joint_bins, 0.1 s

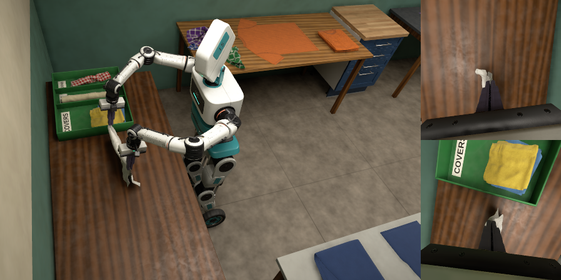R joints 100 22 -104 70 97 -77 -50, 602 -136 184, 15 2 -99, -98 -12 -15, 1. L joints 108 35 -114 87 98 -73 -34, 562 203 186, 17 2 -99, 98 12 17, 2. Torso joints 396. Base. Camera 687 1254 1606, -31 -59 -74, -93 34 12

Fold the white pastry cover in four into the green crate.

127 123 129 120 127 131 120 0 133 129 123 132 127 130 137 0 128 128 128 128
